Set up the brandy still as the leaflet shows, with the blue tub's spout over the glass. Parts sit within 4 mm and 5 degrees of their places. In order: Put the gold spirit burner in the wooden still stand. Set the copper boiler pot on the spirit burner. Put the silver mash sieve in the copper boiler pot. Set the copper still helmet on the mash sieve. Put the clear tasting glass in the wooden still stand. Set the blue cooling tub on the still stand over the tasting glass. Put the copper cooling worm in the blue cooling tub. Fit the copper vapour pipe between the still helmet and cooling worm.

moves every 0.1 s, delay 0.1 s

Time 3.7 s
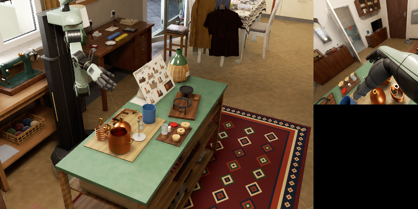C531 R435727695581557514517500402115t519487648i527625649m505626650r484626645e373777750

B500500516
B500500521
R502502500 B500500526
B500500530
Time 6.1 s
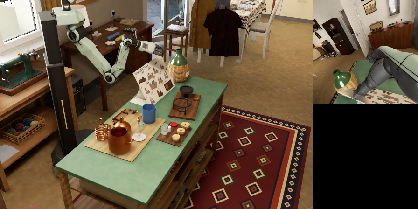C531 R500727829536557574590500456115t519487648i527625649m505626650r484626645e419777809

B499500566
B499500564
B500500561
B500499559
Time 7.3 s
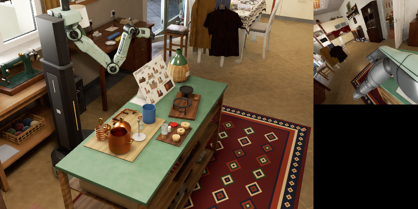C531 R475727910494557582600500507115t519487648i527625649m505626650r484626645e415777853

B501499527
R499498495 B501499522
B500499519
B499499515
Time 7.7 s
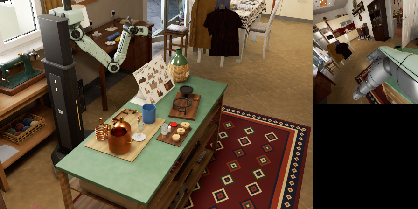C531 R470727919489557581599500514115t519487648i527625649m505626650r484626645e413776857

B500499510
R502502502
hold
hold
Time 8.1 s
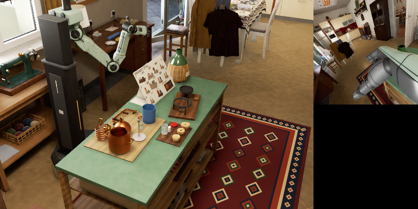C531 R468727923486557581599500516115t519487648i527625649m505626650r484626645e412776859

B500500500
B501500500
B504500500
B508500500
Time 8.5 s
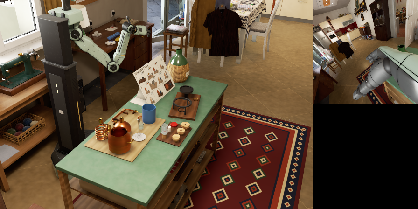C531 R468727922487557581599500516115t519487648i527625649m505626650r484626645e413776860

B512500501
B516500502
B520500504
B524500504
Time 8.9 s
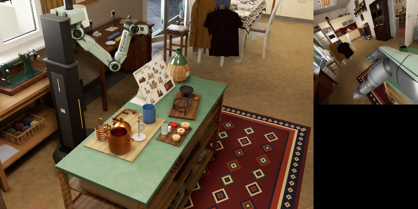C531 R472727926487557581599500516115t519487648i527625649m505626650r484626645e415777863

B528500505
B531501505
B535501506
B538501504
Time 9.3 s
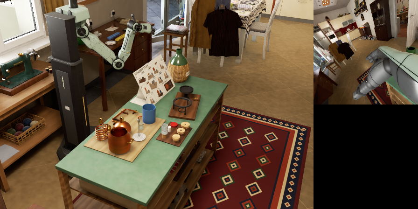C531 R478727938487557581599500516115t519487648i527625649m505626650r484626645e421777874

B541501503
B545501502
B548501501
B550501501
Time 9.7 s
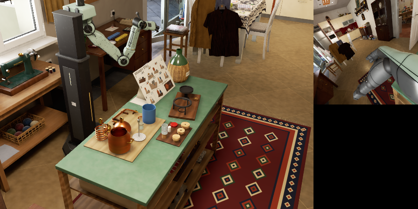C531 R488727955487557581599500516115t519487648i527625649m505626650r484626645e431777890

B552501501
B555501498
B557500496
B559500496
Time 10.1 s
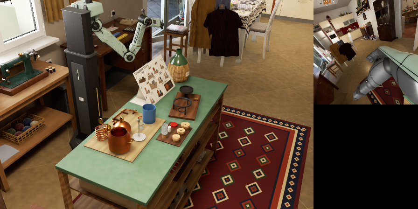C531 R500726979486557581599500517115t519487648i527625649m505626650r484626645e446776916

B561500498
B563500499
B563500499
B564500500
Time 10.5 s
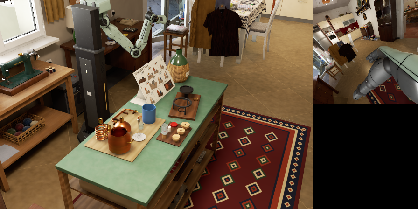C531 R513726999487557581599500516115t519487648i527625649m505626650r484626645e457776934

B565500500
B566500501
B566500501
B565501501
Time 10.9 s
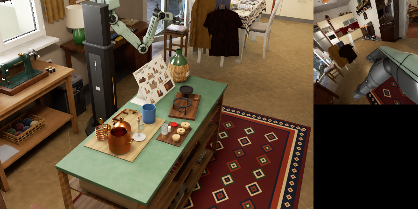C531 R529727999487557581599500516115t519487648i527625649m505626650r484626645e471777959

B565501501
B566500499
B565500498
B563500500
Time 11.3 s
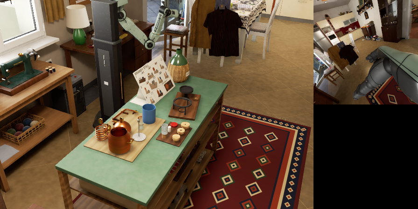C531 R543727999487557581599500516115t519487648i527625649m505626650r484626645e486777985

B562500500
B561500500
B559500500
B557500499
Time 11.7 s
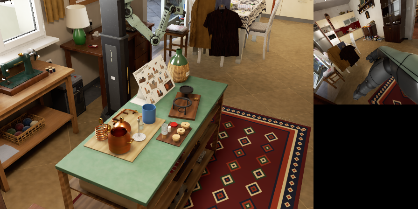C531 R557727999487558581599500516115t519487648i527625649m505626650r484626645e501776999

B555500499
B552500499
B550500500
B547500500
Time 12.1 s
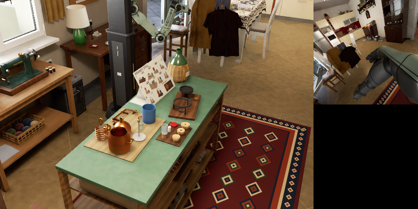C531 R571727999487557581599500516115t519487648i527625649m505626650r484626645e515776999

B545500500
B542500500
B538500500
B534500500
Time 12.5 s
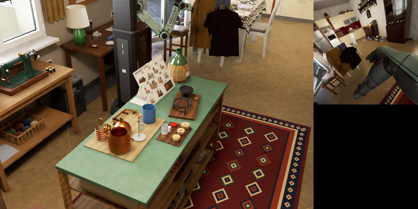C531 R581727999487557581599500516115t519487648i527625649m505626650r484626645e525776999

B531500500
B528500500
B524500499
B520500499
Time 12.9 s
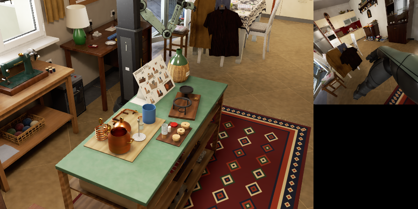C531 R588727999487557581599500516115t519487648i527625649m505626650r484626645e532776999

B516500500
B513500500
B509500500
hold
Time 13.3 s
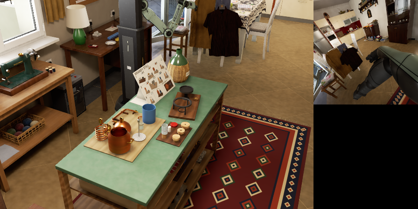C531 R591727999487557581599500516115t519487648i527625649m505626650r484626645e536776999

hold
hold
hold
hold
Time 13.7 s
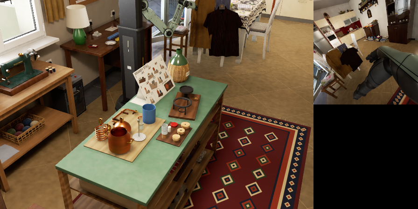C531 R591727999487557581599500516115t519487648i527625649m505626650r484626645e537776999

hold
hold
hold
R501501499 B501500499
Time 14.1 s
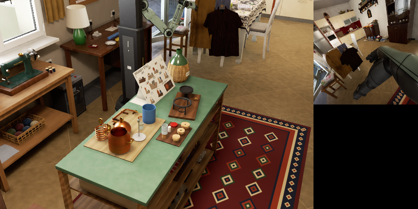C531 R591727999487557581599500516115t519487648i527625649m505626650r484626645e537776999

B504500496
B509500491
B514500486
B518500482
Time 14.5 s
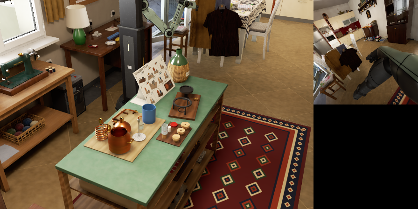C531 R595727999489557581599500513115t519487648i527625649m505626650r484626645e539776999

B522500477
R502502499 B527499472
B531499468
R503502500 B535499466
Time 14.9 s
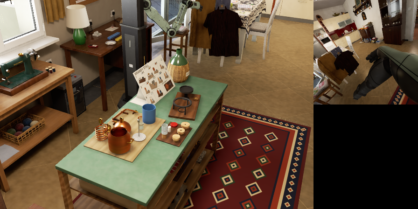C531 R607726999495557582600500506115t519487648i527625649m505626650r484626645e545776999

B539499462
B542498458
R501503507 B546498454
B549498452
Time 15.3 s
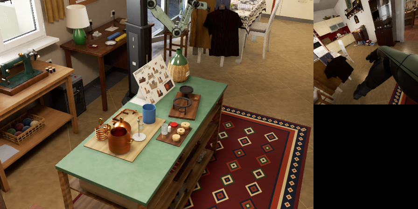C531 R629726999505557582600500494115t519487648i527625649m505626650r484626645e559776999

B552498449
B555497445
B557497443
B559497442
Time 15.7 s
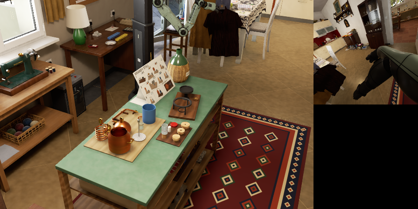C531 R654727999519558580597500477115t519487648i527625649m505626650r484626645e577777999

R503502492 B561497440
B562496438
B563496436
B565496435
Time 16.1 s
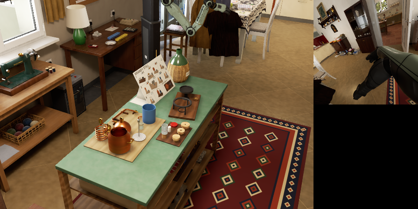C531 R682726999534557575591500459115t519487648i527625649m505626650r484626645e599776999

B566496440
B567496439
B565496437
B564496435
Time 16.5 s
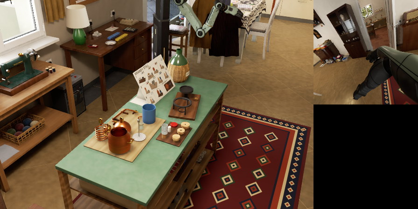C531 R711728999547558567581500442115t519487648i527625649m505626650r484626645e622777999

B562496436
B561496438
B562496438
B560496442
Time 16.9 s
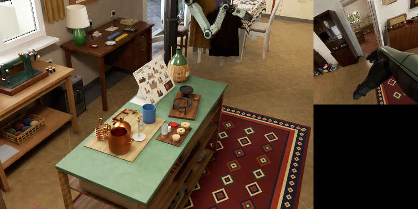C531 R729727999560557556568500427115t519487648i527625649m505626650r484626645e643777999

B557496444
B554496447
B552497450
B550497454
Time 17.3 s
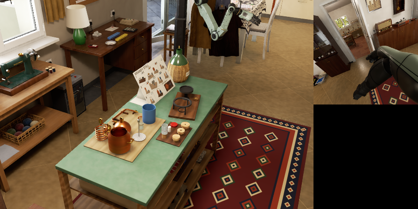C531 R742727999569557544554500416115t519487648i527625649m505626650r484626645e660777999

B546497455
B543497459
R499500500 B539498464
B535498468
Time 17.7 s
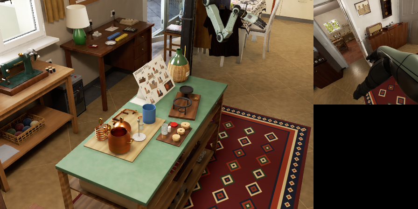C531 R749727995575557534541500409115t519487648i527625649m505626650r484626645e672777999

B532498471
B528499476
B523499481
R500501501 B519499484
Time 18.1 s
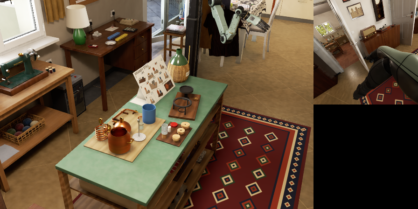C531 R752727978578557526532500405115t519487648i527625649m505626650r484626645e681777999

B514499488
B510499492
B505499495
B502499498
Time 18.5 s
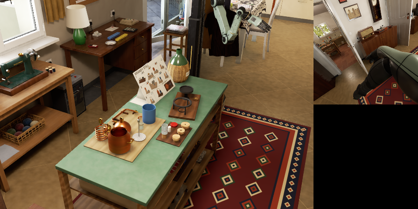C531 R753727973578557524529500404115t519487648i527625649m505626650r484626645e683777999

B502499497
B505499494
B509499493
B513499493
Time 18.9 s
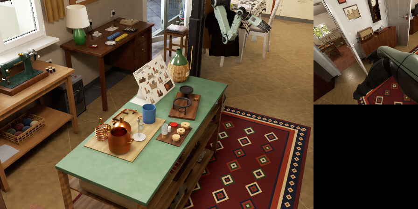C531 R753727972579557523528500404115t519487648i527625649m505626650r484626645e684777999

B516499494
B518499493
B521499492
B525499491
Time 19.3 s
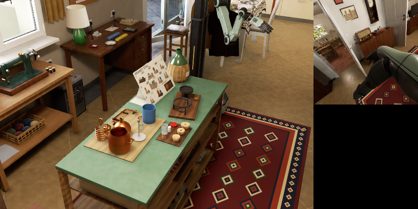C531 R755727964580557520524500403115t519487648i527625649m505626650r484626645e688777999

B528500492
B530500491
B533500488
B536500486
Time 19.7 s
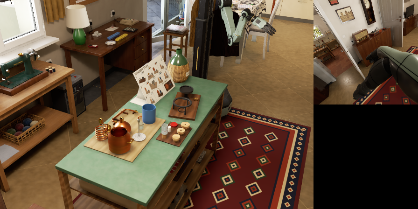C531 R760727952580557516519500402115t519487648i527625649m505626650r484626645e695777999

B539500484
B541500481
B544500479
B546500477
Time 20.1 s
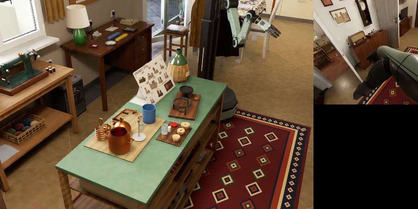C531 R767727937581557510512500401115t519487648i527625649m505626650r484626645e705777997

B548500475
B550500472
B552500470
B555499468
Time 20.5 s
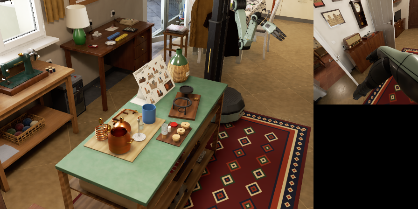C531 R773727917582557503504500400115t519487648i527625649m505626650r484626645e716777982

R499501500 B557499465
B558499465
B560499464
B561498463
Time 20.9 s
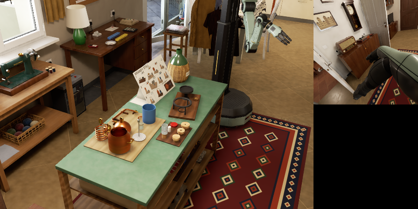C531 R777727889582557494492500400115t519487648i527625649m505626650r484626645e730777958

B562498462
B563498463
B564498463
B565498461
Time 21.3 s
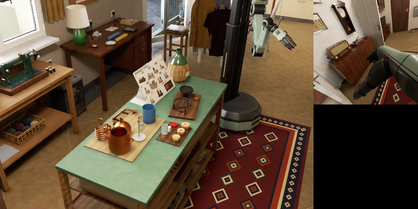C531 R778727865581557485482500402115t519487648i527625649m505626650r484626645e737777942

B565498461
B565498461
B567497460
B567497460
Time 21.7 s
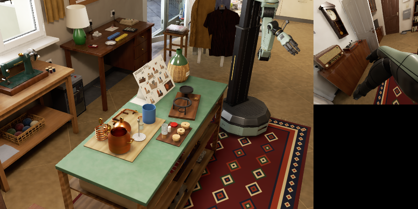C531 R776727837578557475470500405115t519487648i527625649m505626650r484626645e745777918

B566498462
B567498462
B567497460
B566497461
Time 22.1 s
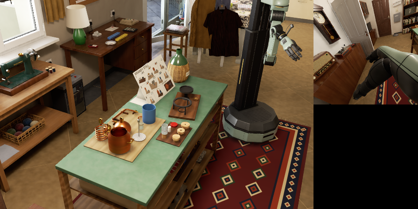C531 R771727809575557466458500409115t519487648i527625649m505626650r484626645e749777893

B565498464
B564498464
B563497462
B562497463
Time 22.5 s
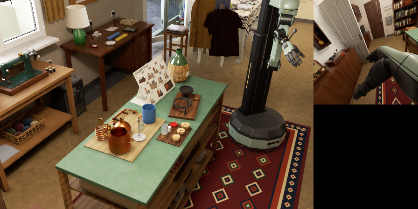C531 R762727782570557457448500415115t519487648i527625649m505626650r484626645e751777868

B561498466
B560498467
B558498466
B557498466
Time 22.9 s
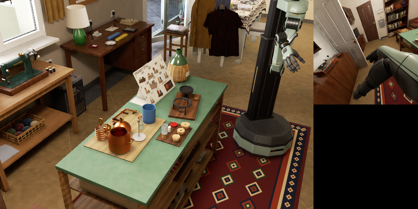C531 R751727758565557450439500421115t519487648i527625649m505626650r484626645e750777845

B555498468
B552498469
R500501500 B551498471
B549498473
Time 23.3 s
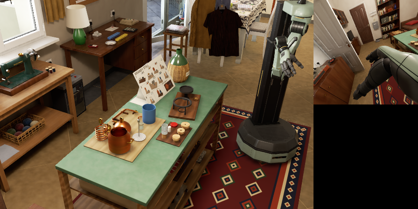C531 R738727738559557443431500428115t519487648i527625649m505626650r484626645e746777824

B546498474
B544498475
B542499478
B539499480
